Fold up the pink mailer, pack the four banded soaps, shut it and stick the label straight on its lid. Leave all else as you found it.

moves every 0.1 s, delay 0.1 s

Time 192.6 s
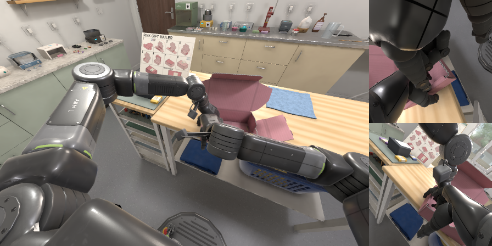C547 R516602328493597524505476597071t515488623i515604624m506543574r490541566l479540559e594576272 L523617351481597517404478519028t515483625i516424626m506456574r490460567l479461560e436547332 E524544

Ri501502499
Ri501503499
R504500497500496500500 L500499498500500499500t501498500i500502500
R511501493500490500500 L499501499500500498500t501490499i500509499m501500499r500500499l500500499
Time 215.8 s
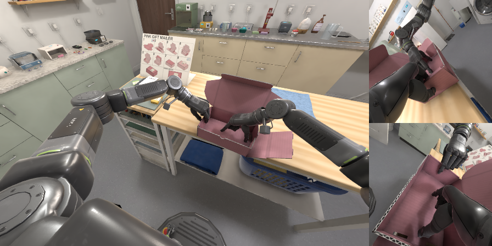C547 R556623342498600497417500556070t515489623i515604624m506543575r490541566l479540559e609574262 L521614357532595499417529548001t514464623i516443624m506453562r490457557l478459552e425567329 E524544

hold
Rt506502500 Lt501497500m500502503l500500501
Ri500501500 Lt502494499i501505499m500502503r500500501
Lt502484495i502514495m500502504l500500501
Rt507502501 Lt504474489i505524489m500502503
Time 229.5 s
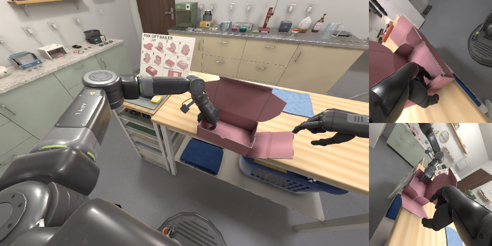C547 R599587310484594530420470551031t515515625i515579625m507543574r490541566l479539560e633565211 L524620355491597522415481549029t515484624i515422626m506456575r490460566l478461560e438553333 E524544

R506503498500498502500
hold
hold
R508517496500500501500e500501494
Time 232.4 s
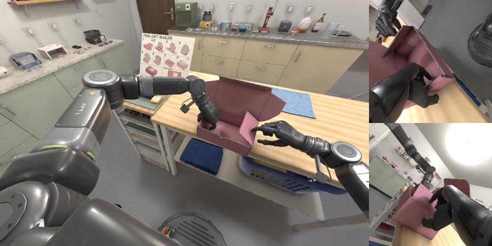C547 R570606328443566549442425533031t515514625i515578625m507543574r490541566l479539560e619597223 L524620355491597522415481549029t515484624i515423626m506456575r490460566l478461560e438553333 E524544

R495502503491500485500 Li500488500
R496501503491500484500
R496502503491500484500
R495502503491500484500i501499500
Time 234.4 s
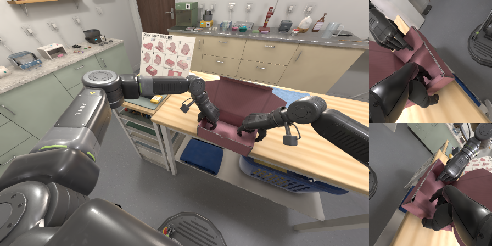C547 R566612330514599508413508549031t515515625i515579625m507543574r490541566l479539560e620567250 L524619355491597522415481549029t515484624i515422625m506456575r490460566l478461560e439553333 E524544

R503512498t500507499i500492499m500500497r500500497 Li500490501
R502510499498500498500t500506500i501494500
R502509498t500504500i501495500m500500498r500500498l500501498
R503508498t500504500i501495500
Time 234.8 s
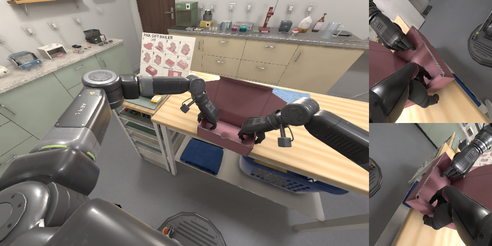C547 R568617329521598504415516550019t515523624i515572624m507544571r490541564l479539558e619567251 L524619355491597522415481549029t515484624i515422626m506456575r490460566l478461560e439553333 E524544

R505506497501500501500t500504500i500495500
R506504497t500505499i500495499 Li501491500
R507504496t500507499i500493499r500500499
Rt501509498i501492498m500499500 Li501493500
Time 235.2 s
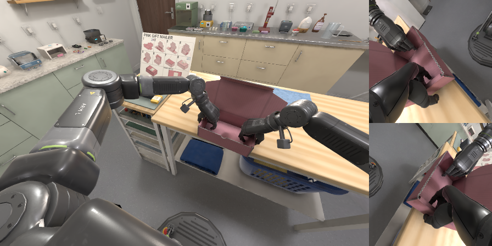C547 R568618328521598504415517549015t515526624i516567625m507544569r490541563l479540556e620568251 L524619355491597522415481549030t515484624i515420626m506456575r490460566l478461560e439553333 E524544

Rt501510498i501492499l500500499 Li501495500
Rt501512497i501491498m500500499r500500499 Li501496500
Rt501513497i501490498 Li501497500
Rt501514497i502488497r500500499 Li501498501
Rt501515496m500499499r500500498l501500499
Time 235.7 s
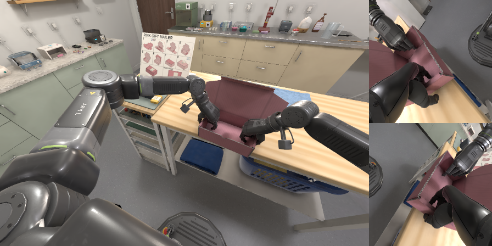C547 R569619328521598504415516549013t515527624i516565624m507545569r490541562l478540555e620568250 L524619354491597522415482549031t515484624i515419625m506456575r490460566l478461560e439553333 E524544

Rt501516496i502486496 Li501499501
R503503498500500501500t501517495i502485495m500499498 Li501499501
Rt501519495i502484495l500500499 Li501500500
hold
Rt502521494i503483495m500499498r500500498l500501499 Li501501500
Rt502522493i503482494
Rt502523493i503481494m500500498l500501499 Li502502501
Rt502524492i502480493m500500498r500500498
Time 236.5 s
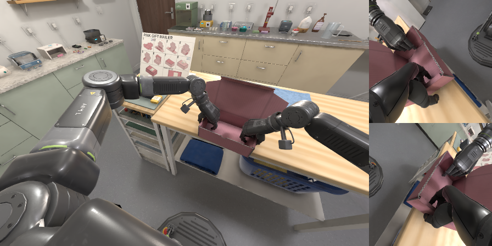C547 R569619328521598504414516549012t515527624i516564624m507545568r490542559l479541554e620568250 L524619354491597522415482549031t515484624i515420625m506456575r490460566l478461560e439553333 E524544

Rt502525491i503479492m500500498l500500499 Li502503501
Rt502526491i503478492m500499498r500500498
Rt503527490i504477491m500499498
R502503499 Li502503500
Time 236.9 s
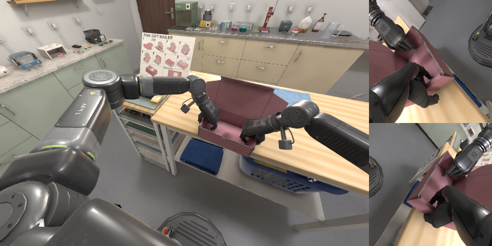C547 R569619328521598504414516549012t515528624i516564624m507546567r490542558l478541553e620568250 L525619354492597522415482549030t515484624i515421626m506456575r490460566l478461560e439553333 E524544

Rt503529489i505475490r500500499l500500499
Li502504500
R502503498t502530488i502474489m500500498r500500498l500501499
hold
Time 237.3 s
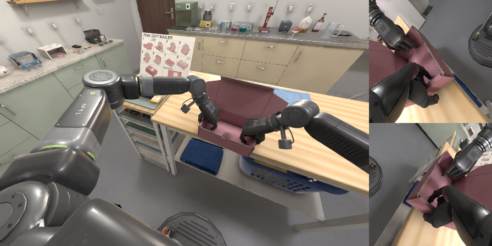C547 R569618329521598505415516550010t517528624i527561624m507545565r490543557l478541552e619568250 L525619354491597522415482549030t515484624i515421625m506456575r490460566l478461560e439553333 E524544

Rt502531487i493481491m500500498 Li501504500
hold
hold
Rt505530488 Li501505501
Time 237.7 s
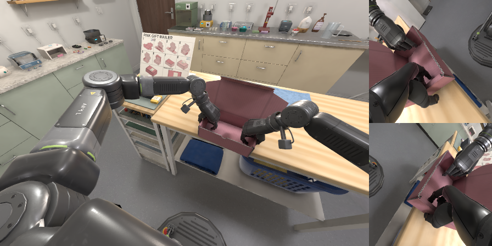C547 R569619328522598504415517549007t515529623i523557623m506546564r490544556l478542551e619568251 L525619354491597522415482549030t515484624i515421625m506456575r490460566l478461560e439553333 E524544

hold
Rt505530487r499499500
Rt506531487 Li502505500
hold
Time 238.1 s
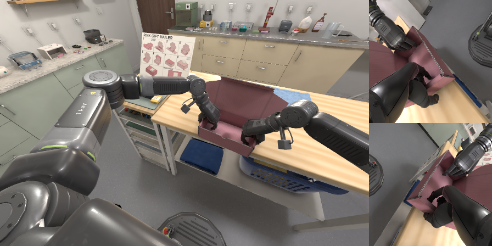C547 R569619328523597504415518549005t516530623i525554623m506546563r490544556l478542551e619568251 L525619354492597522415482549030t515484624i515422626m506456575r490460566l478461560e439553333 E524544

Rt507530487
hold
Li502506500
R501501498
R501500498t508530487i495483491r500499500
hold
Rt509531486i497485492
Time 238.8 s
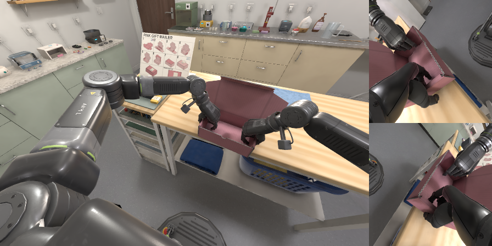C547 R569619328523597504415518549005t517530623i519554622m506546563r490544556l478542551e619568251 L525619354492597522415482549029t515484624i515422626m506456575r490460566l478461560e439553333 E524544

Ri502492497
Ri501491496 Li501506499
Ri499489495
Ri501490495
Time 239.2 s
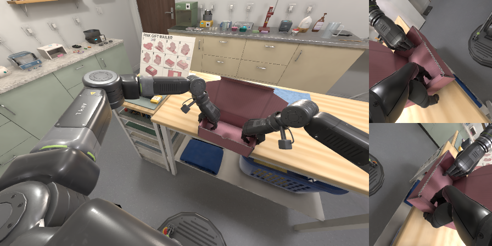C547 R569619328523597504414518548005t518530623i517554622m506546563r490544556l478542551e619568251 L525619354492597522415482549029t515484624i515422625m506456575r490460566l478461560e439553333 E524544

Ri501491496
hold
Rt508531486
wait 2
R501503499500502502500t508526490i501494498 Li502504501
R501505500499502500500t508520493i499500500
R501506500499502499500t505515495i499503501
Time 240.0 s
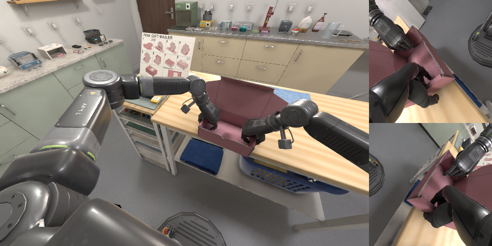C547 R569619328523597504414518548005t518530623i517554622m506546563r490544556l478542551e619568251 L525620354491597522415481549029t515484624i515423625m506456575r490460566l478461560e439553333 E524544

R501508500498502499500t504511497i499505502
R500509500498501499500t502508498i499505502 Li501504500
R500510500498501499500t501506499i499504501
R500507500499501499500t497504499i500500499
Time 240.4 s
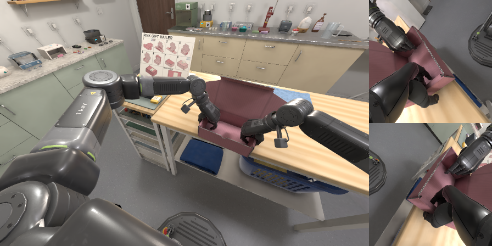C547 R569620328527596501416524549007t519530623i516560624m507546562r490544556l478542551e618567253 L525619354491597522415481549029t515484624i515424625m506456575r490460566l478461560e439553333 E524544

Rt496503500i500501500
Rm500499501
Rt498503500i500502501r500499501 Li502503500
Rt499503499i500503501m500499502l501499501
R501503499t500510497i501496499m500499503r500499502l501499502 Li502502500
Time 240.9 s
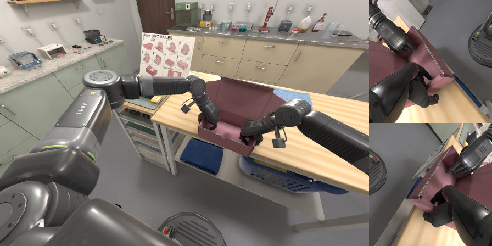C547 R569621329528596500416524549008t517529624i516559623m507545563r490543556l478542551e617568254 L525619354491597522415481549029t515484624i515424625m506456575r490460566l478461560e439553333 E524544

R501501499t501521493i503486495
Rt502528489i504479491m500500501l501500500
R500500500m500500499r500500499l500500499
Rt502529488i503479490l500501499
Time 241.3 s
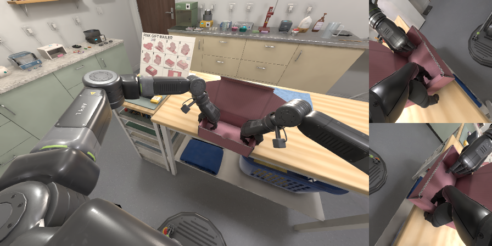C547 R570621328529596500417525549002t517532623i517554622m507545565r490543557l479541552e617568253 L525619354491597522415481549029t515484624i515423625m506456575r490460566l478461560e439553333 E524544

Rt502529487i503485493 Li501502501
hold
Rl500500499
R500499500501500502500m500500499 Li501501500
R500499500502500504500t503529487
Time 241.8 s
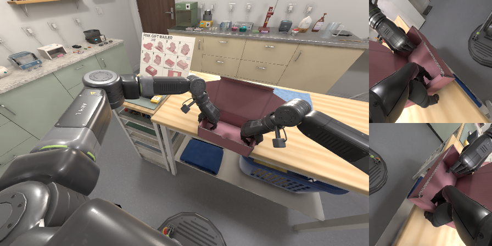C547 R569621328529596499416525549000t516533623i517551621m507545564r490544557l478542551e617567254 L524619354491597522415481549029t515484624i515424626m506456575r490460566l478461560e439553333 E524544

R501499499503500505500
R501498499503501505500
R502498499503501505500 Li501501501
R503498498503501506500t503529487i503486493m500500499r500499499
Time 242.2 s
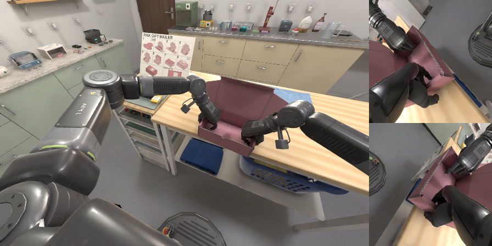C547 R570621328525597501415521549001t517532623i517551621m507545564r490545557l478542551e618568252 L525619354491597522415481549029t515484624i515423625m506456575r490460566l478461560e439553333 E524544

R503498498504501506500
R504498498504501507500t503530487
Ri502488494e506501489 Li501502500
R504498499503502505500
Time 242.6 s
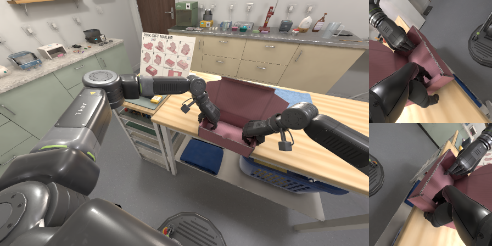C547 R570621328521598504414517548002t517531624i517549621m507546564r490545558l478542551e620569250 L525619354492597522415482549030t515484624i515421626m506456575r490460566l478461560e439553333 E524544

Li501503500
Li501504500
Rr500499499
Li502505500
Rt503531487
Rt503532486 Li502505500
Li502505500
Rt502524492i501492496
Rt501509498i501497499m500500499r500499500 L497508500i502506500
R504497499t500499500i500501500m500500499r500500501
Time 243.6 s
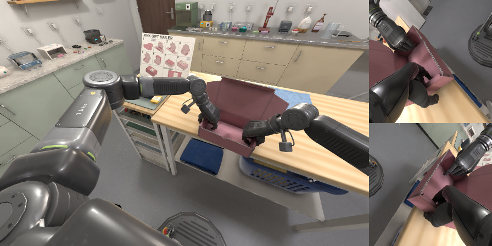C547 R570621328521598504414516549002t517531624i517550621m507546564r490545558l478542551e620569249 L525620354492597522415482549030t515484624i515422625m506456575r490460566l478461560e439553333 E524544

R504492498t500499500i500501500m500499500r500500501 L498508500
R505486497t500499500i500502500m500499500r500500499 L498508500
R505481496t500499499r500500499
R504480496502502503500t498505499i498508503m500497510r500494507l501497509
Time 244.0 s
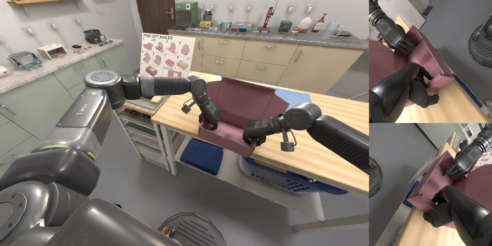C547 R570619328519598505414514549005t517528624i517551622m507546565r490546559l478542551e621568248 L525620354491597522415482549028t515484624i516424625m506456575r490460566l478461560e440553333 E524544

R505485495504501508500t499514497i499499501m500497507r500495505l501498507 Li501503501
R506491496507501513500t501524493i502488495m500498502r500497502l501499504 Li501502501
R507496496510501516500t503529489i505477489r500500497l500501498
R507497497510501516500t503529487i504479488m500500497
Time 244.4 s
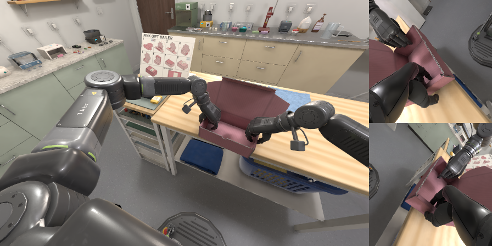C547 R570614327514599508414508550002t515533623i516555624m506545574r490541564l479539557e623569244 L526620354491597522415482549028t515484624i516425625m506456575r490460566l478461560e440553333 E524544

R506497497507501511500t503530487i503482490m500499497r500500497l500501498 Li500501500
Rm500499496l500501498
Ri503482490m500498495r500501497l500501498
R503498499501500502500t504530487l500501498
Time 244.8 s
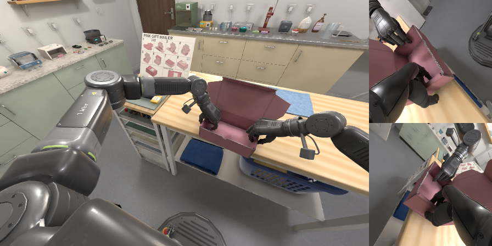C547 R571614326499598517414490551003t515533624i518552623m506550575r490541560l478541554e625572238 L526620354491597522415482549029t515484624i515424625m506456575r490460566l478461560e440553333 E524544

Rm500498495r500501497l500501498
Li501501500
hold
R503498499502501504500t503525490i502485493m500497495r500501499l500500499
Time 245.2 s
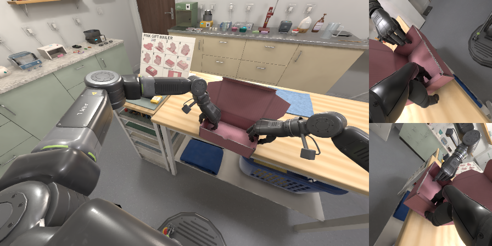C547 R571614326498598517414490551003t516534624i517552623m506551574r490542557l478542552e625573238 L526620354491597522415482549029t515484624i515423625m506456575r490460566l478461560e440553333 E524544

R504498498504501507500t503522491i502488494 Li501501501
R504498497506500510500t502520492i500489494
R504499496507500512500t500518493i495490494
R504502497506500510500t501517494i499491496 L496508500
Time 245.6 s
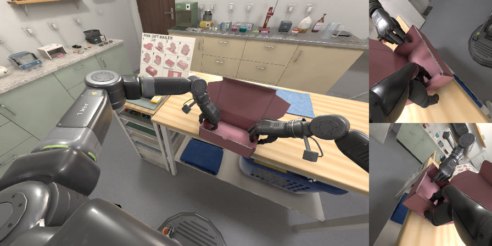C547 R572613326492597521415483550004t517534624i520553623m505552569r490543556l478542551e626574235 L526620354491597522415482549029t515484624i515423625m506456575r490460566l478461560e440553333 E524544

R503505499t502518494i501487495m501498500
R502510500t503516495
R501514500 Li501500500
R501515500t503515495m500498500
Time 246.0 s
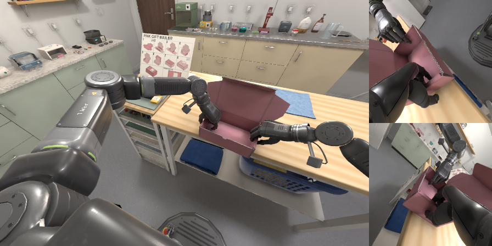C547 R572614326484595526417473549002t515536623i517555624m506550567r490543556l478542551e626578232 L525620355491597522415481549029t515484624i515424625m506456575r490460566l478461560e440554333 E524544

Rt501515495i502487495m500498500
Li501500501
hold
Rm500498500
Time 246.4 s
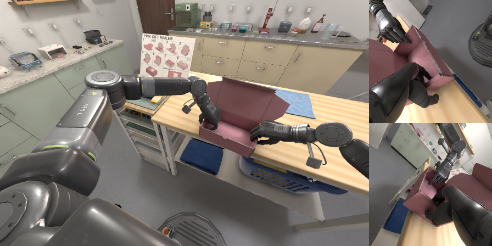C547 R572614327484595527417472549002t515536623i516555624m506550566r490543556l478542551e626578232 L526620355491597522415481548029t515484624i515423625m506456575r490460566l478461560e440554334 E524544

R501514501t502513496i502489496
R501515501t501510497i501492497
R501516501t501508498i501493498e499502500 Li502499500
Rt501507498i501495498
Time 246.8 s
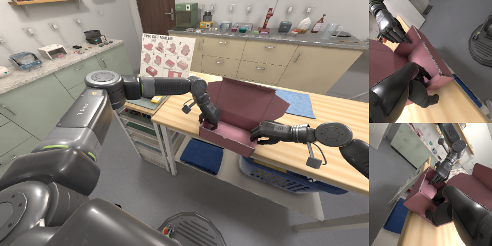C547 R572614327484595527417472549002t515536623i516555624m506550566r490543556l478542551e626578232 L526620355491597522415481548029t515484624i514423626m506456574r490460566l478461560e440554334 E524544

Rt501506499i501496499
Rt501505499m500497500
Ri500497499l501500501
Rt501505499m500497501r500500501
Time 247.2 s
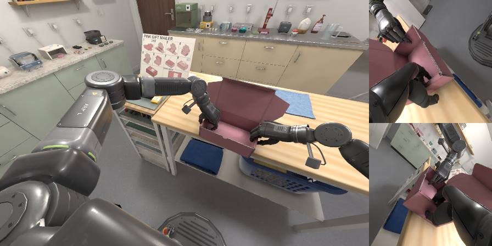C547 R572614327484595528417472549003t515535624i517555624m506550566r490543556l478542551e626578232 L526620355491597522414481548029t515484624i515423625m506456575r490460566l478461560e440554334 E524544

Ri500498499l501499501 Li502500501
R502516500498500501500m500496501r500499501l500499501
hold
Rr500499501l500500501
hold
